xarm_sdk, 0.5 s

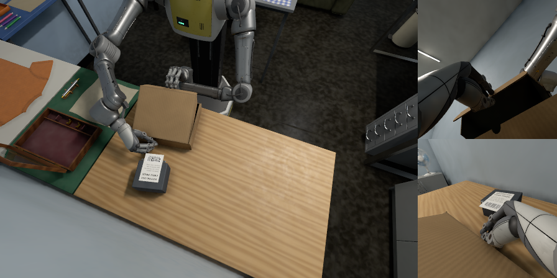R 759 64 46, -35 57 -74, 85 53 0, 0, tips 18 46 134, 25 56 136, 7 54 135, -11 55 132. L 500 38 123, 99 16 5, 5 0 -100, 6, tips 16 -36 135, 25 -58 135, 7 -60 135, -12 -57 132. Base. Camera 996 400 812, -40 -13 -90, -34 94 1
right.set_servo_cartesian([758.9, 63.9, 45.8, 179.9, -42.0, 121.8])
right.set_gripper_position(0)
right.move_thumb(17.8, 45.6, 133.7)
right.move_index(25.3, 55.7, 135.5)
right.move_middle(6.6, 54.4, 135.2)
right.move_ring(-11.3, 55.1, 131.7)
left.set_servo_cartesian([499.6, 37.5, 122.8, -87.2, -0.2, -80.9])
left.set_gripper_position(50)
left.move_thumb(16.1, -36.4, 135.2)
left.move_index(24.9, -57.9, 135.5)
left.move_middle(6.7, -59.6, 135.3)
left.move_ring(-11.7, -57.0, 132.0)
base.move(0.0, 0.0, 0.0)

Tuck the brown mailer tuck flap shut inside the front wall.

right.set_servo_cartesian([755.8, 64.1, 45.6, 179.7, -41.9, 121.8])
right.move_thumb(17.8, 46.7, 132.6)
right.move_index(24.1, 52.2, 134.6)
right.move_middle(6.5, 54.2, 134.9)
left.set_servo_cartesian([503.6, 37.3, 107.0, -97.2, -0.2, -80.7])
left.set_gripper_position(138)
left.move_thumb(15.9, -32.3, 134.1)
left.move_index(24.9, -68.8, 135.4)
left.move_middle(6.7, -68.8, 135.0)
left.move_ring(-11.7, -66.9, 132.0)
base.move(0.1, 0.2, 0.0)
